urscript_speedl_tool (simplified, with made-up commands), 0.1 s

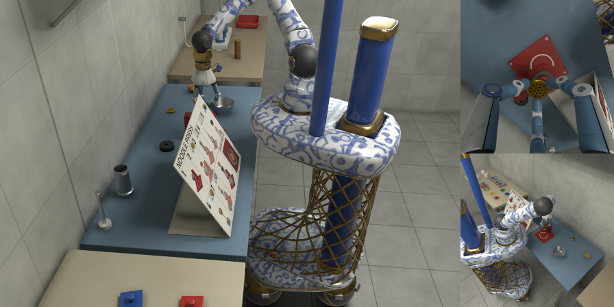R -105 769 1435, 0 100 2, 36 2 -93, 33, tips 0 -23 146, 22 13 146, -22 13 146. Base. Camera 928, 0 58 82, 100 1 0

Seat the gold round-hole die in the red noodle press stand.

speedl(in_tool([0.000, 0.000, 0.000, 0.00, 0.00, 0.00]), a=5)
rq_move(221)
set_thumb([0.000, 0.000, 0.000])
set_index([0.000, 0.000, 0.000])
set_middle([0.000, 0.000, 0.000])
set_base([0.000, 0.000, 0.00])
